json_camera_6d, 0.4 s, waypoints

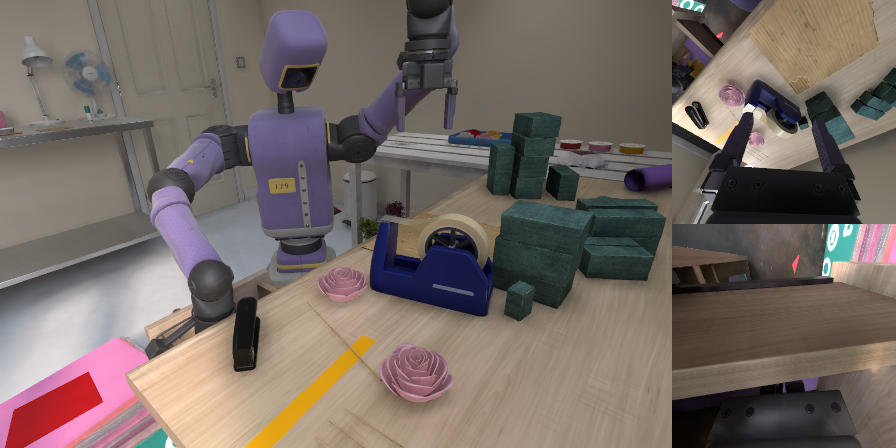R -208 245 668, -7 88 46, -80 -33 50, 3. L 146 -167 617, 5 92 38, 100 -6 3, 68. Camera 498, -5 -92 -38
{"right": {"position": [-0.208, 0.245, 0.668], "rotation": [-0.596, 0.332, -0.732, -0.800, -0.327, 0.503], "gripper": 0.003}, "left": {"position": [0.146, -0.167, 0.617], "rotation": [-0.051, -0.377, 0.925, 0.998, -0.063, 0.029], "gripper": 0.068}}

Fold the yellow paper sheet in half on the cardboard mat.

{"right": {"position": [-0.209, 0.244, 0.668], "rotation": [-0.596, 0.332, -0.731, -0.799, -0.331, 0.502], "gripper": 0.012}, "left": {"position": [0.146, -0.167, 0.617], "rotation": [-0.051, -0.376, 0.925, 0.998, -0.064, 0.029], "gripper": 0.068}}
